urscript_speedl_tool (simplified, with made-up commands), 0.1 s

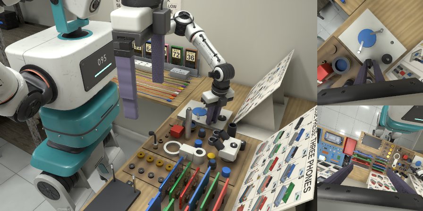R -29 247 420, 0 100 0, 33 0 94, 128. L 224 671 882, -6 99 14, 92 0 40, 22. Base. Camera 1503, -1 55 83, 100 2 0

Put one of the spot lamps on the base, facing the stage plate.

right: speedl(in_tool([0.000, 0.000, 0.000, 0.00, 0.00, 0.00]), a=5)
right: rq_move(0)
left: speedl(in_tool([0.000, 0.000, 0.000, 0.00, 0.00, 0.00]), a=5)
left: rq_move(180)
set_base([0.000, 0.000, 0.00])
